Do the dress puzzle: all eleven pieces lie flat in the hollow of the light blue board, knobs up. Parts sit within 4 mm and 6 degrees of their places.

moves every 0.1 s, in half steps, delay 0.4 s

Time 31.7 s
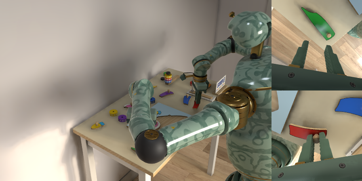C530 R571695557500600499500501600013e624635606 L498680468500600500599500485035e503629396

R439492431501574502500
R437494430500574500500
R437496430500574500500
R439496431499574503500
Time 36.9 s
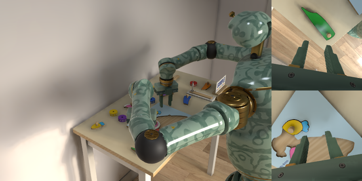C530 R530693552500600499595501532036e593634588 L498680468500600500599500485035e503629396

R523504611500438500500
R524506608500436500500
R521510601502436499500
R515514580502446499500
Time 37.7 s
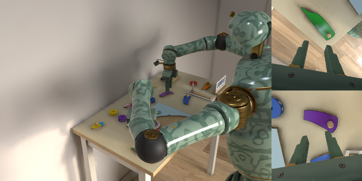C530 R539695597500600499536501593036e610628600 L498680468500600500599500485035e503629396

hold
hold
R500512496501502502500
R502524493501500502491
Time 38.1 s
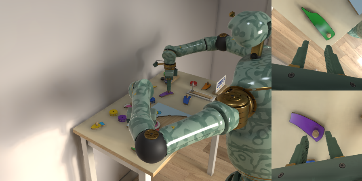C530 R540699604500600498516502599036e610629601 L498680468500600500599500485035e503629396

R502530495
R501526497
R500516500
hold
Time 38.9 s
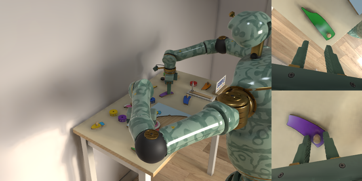C530 R540705603500600499516501599027e610633600 L498680468500600500599500485035e503629396

hold
hold
hold
R500478500500502500506
R500456496
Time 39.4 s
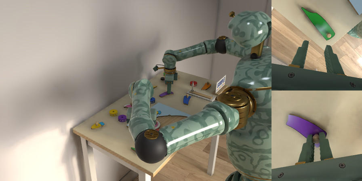C530 R540705603500600499516501599012e610633600 L498680468500600500599500485035e503629396

R504446471501512502500
R510452443500526500500
R514464418500532500500
R516478402499534498500
R518486395500534500500
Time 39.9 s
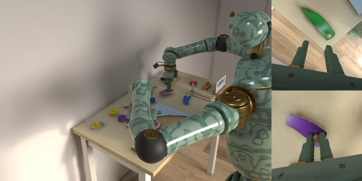C530 R540699603499600499517501598013e611631601 L498680468500600500599500485035e503629396

R520488394498532501500e492512497
R520492394497532499500
R518494395497532499500
R518496395500532500500
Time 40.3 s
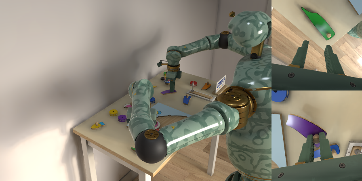C530 R543693585500600500539500592013e613627602 L498680468500600500599500485035e503629396

R518498395498532501500
R520502394497534499500
R518506397497534499500
R515518411499532498500
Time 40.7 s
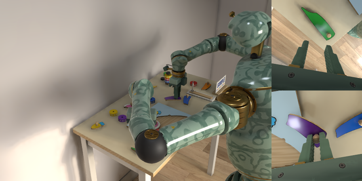C530 R547691564500600499560501580013e610629600 L498680468500600500599500485035e503629396

R512530431500528500500
R508540460498518501500
R503540486
R502526499
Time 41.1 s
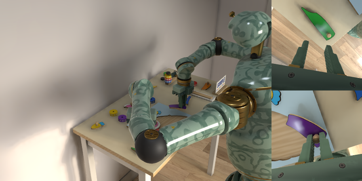C530 R550692545500600499575501566013e602633595 L498680468500600500599500485035e503629396

hold
hold
R500498500
hold
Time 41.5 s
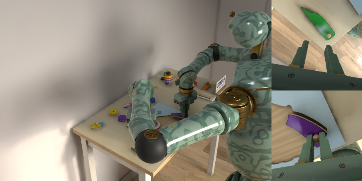C530 R552699535500600499583500555013e598640592 L498680468500600500599500485035e503629396

R500500500
R501502502
R501508502
R502512499500502500500
R504512499
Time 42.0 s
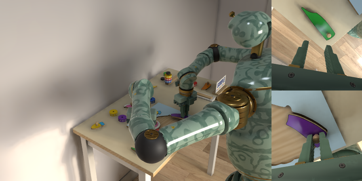C530 R552701536500600498583501555013e598641592 L498680468500600500599500485035e503629396

R504508500500504500500
hold
hold
hold
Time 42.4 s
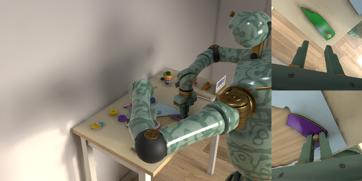C530 R552703536500600498584501555013e598642591 L498680468500600500599500485035e503629396

R502500499500500500512
hold
hold
hold
R500486500
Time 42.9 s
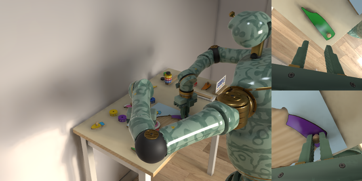C530 R552703536500600498585501553013e598642592 L498680468500600500599500485035e503629396

R500462500
R508442514500490500511
R524434540502472499500
R538438567502458499500
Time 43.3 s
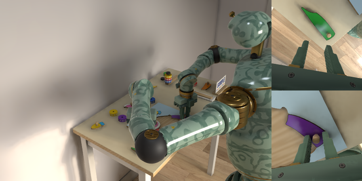C530 R552703536501600498585500553025e599643592 L498680468500600500599500485035e503629396

R547450583500452500500
R552464591500452500500
R556472596500454500500
R557476598501454497500
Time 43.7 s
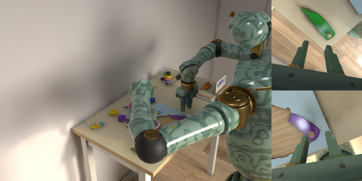C530 R555692541500600499577500564036e601635595 L498680468500600500599500485035e503629396

R557478598501454497500
R557482598502456499500
R557486598502456499500
R557488600501456497500
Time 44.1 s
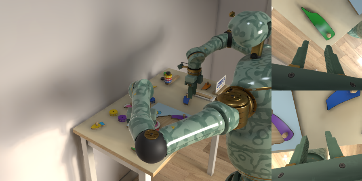C530 R566684560500600499551501586036e620626605 L498680468500600500599500485035e503629396

R557492600501456497500
R559494599502456499500
R557496600502456499500
R557500600499454498500
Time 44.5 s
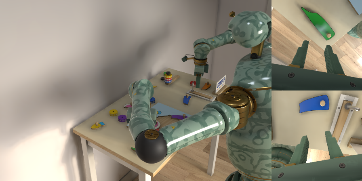C530 R576681578500600499525501597036e641621609 L498680468500600500599500485035e503629396

R557504600499452498500
R557512598502452499500
R557522598502450499500
R548542580502454499500
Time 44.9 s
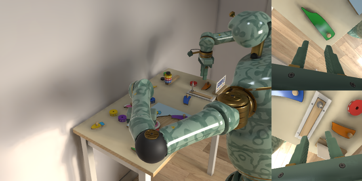C530 R589680601500600499489501599036e659621607 L498680468500600500599500485035e503629396

R529568549502466499500
R515576522501480497500
R505566507
R502542499
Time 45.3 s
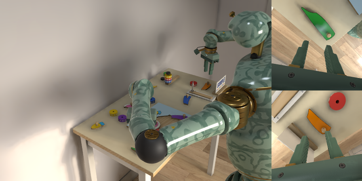C530 R599682619499600499459501591036e670623605 L498680468500600500599500485035e503629396

R501518497
hold
R500500500
hold
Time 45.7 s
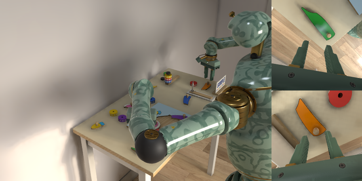C530 R603697626500600499444501583036e670626605 L498680468500600500599500485035e503629396

R500506500
R499518498501500502500
R499526498501500502491
R501528497
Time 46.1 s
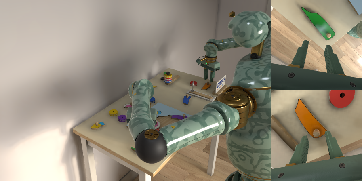C530 R603699626500600499445501583036e670627605 L498680468500600500599500485035e503629396

R501522497
Re496496501
hold
hold
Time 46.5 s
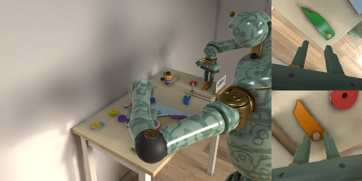C530 R603703625500600500445500583027e669628605 L498680468500600500599500485035e503629396

R500498500500500500473
hold
hold
hold
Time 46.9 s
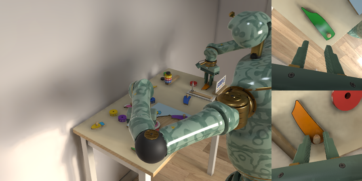C530 R603705625500600500445500583027e669628606 L498680468500600500599500485035e503629396

R502500499
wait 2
R500476500500500500506
R500448500
R500418500
R499402496500502500500
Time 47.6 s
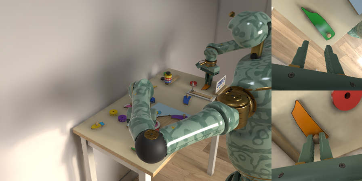C530 R603705625500600500445500583012e669628605 L498680468500600500599500485035e503629396

R489400483500514500500
R476410464500528500500
R459438437499540498500
R446464416500546500500
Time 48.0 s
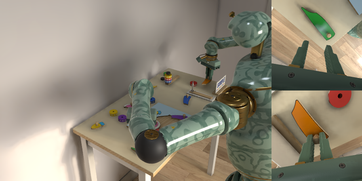C530 R603693625499600500445499583013e671626605 L498680468500600500599500485035e503629396

R442484404500546500500e451484512
R441492401499544503500e442482511
R441496401499544503500e433486510
R439498401499542503500e424492510
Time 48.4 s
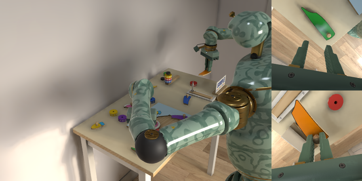C530 R597677616500600500464500593013e669621605 L498680468500600500599500485035e503629396

R438502399498542501500e416502509
R440504399498542501500e407504503
R441504401498540501500
R441506401499540503500
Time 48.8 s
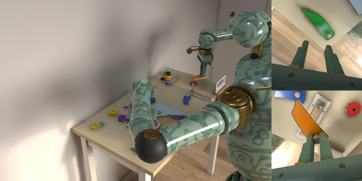C530 R585675596500600501496499600013e658618607 L498680468500600500599500485035e503629396

R438508399499540503500
R438510399499540503500
R439510401498540501500
R441512401498540501500
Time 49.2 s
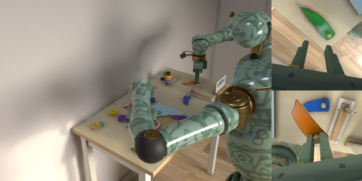C530 R572676575501600501525499597013e639618608 L498680468500600500599500485035e503629396

R440514399499542503500
R439514401499542503500
R439516401498542501500
R441518402498540501500
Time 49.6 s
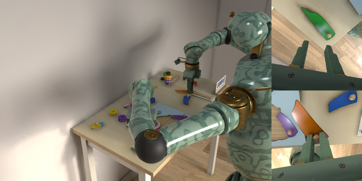C530 R560678555501600500552499586013e617621603 L498680468500600500599500485035e503629396

R441522402501540502500
R441524402501542502500
R440528405499544503500
R444534408499546503500
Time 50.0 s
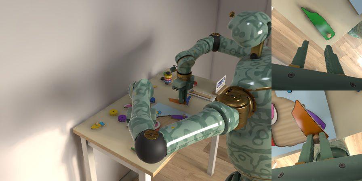C530 R549681537501600500572499569013e596626591 L498680468500600500599500485035e503629396

R453548422499544503500
R464560439499540503500
R478560465499524503500
R491552488
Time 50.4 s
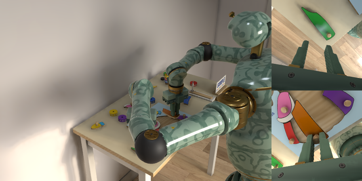C530 R537685517502600500590499544013e580631574 L498680468500600500599500485035e503629396

R498532501501502502500
hold
hold
hold
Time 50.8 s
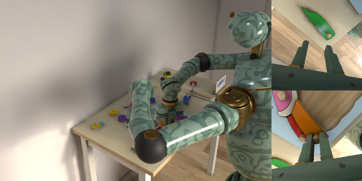C530 R529698504501600499598499519013e574640561 L498680468500600500599500485035e503629396

R502500499
R502502499
R502508499500498500500
R500514500
R499512498500498500500
R501508497500498500500
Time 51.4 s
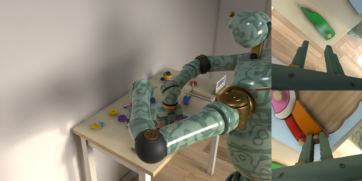C530 R529701504501600500598499518013e574643560 L498680468500600500599500485035e503629396

hold
hold
hold
hold
